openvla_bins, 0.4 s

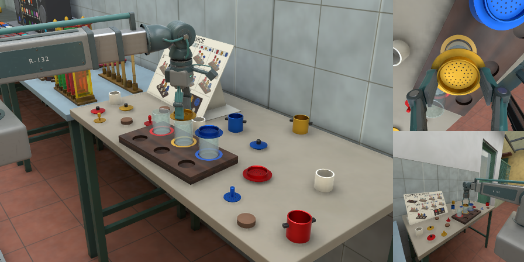R -40 -59 1266, 2 91 41, -29 40 -87, 58. Base. Camera 585, -2 -91 -41

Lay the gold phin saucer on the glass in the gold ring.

128 137 132 127 127 129 130 128 128 128
